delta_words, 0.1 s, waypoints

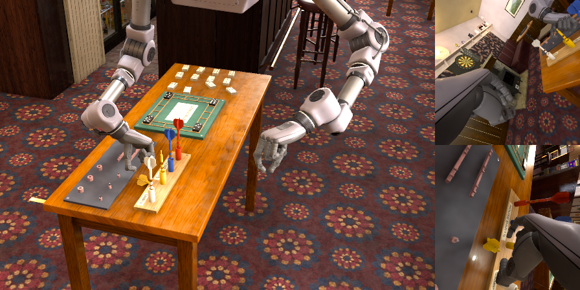R -217 894 1294, 24 81 -53, 73 20 65, 28, tips 15 17 109, 24 76 109, 5 44 74, -11 40 66, -27 38 59. L 149 727 1079, -22 90 -37, 93 31 21, 12, tips 15 -33 124, 22 -61 125, 5 -60 125, -11 -40 66, -27 -38 59. Base. Camera 940, 1 52 85, 100 -2 0

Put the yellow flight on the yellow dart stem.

R right 1 up 7 away 1 tipaway 4 tipright 3 close 3t500503500i500499500m500500500r500500500l500500500 L right 0 open 1t500500500i500501500r500499499l500500500 B500500500
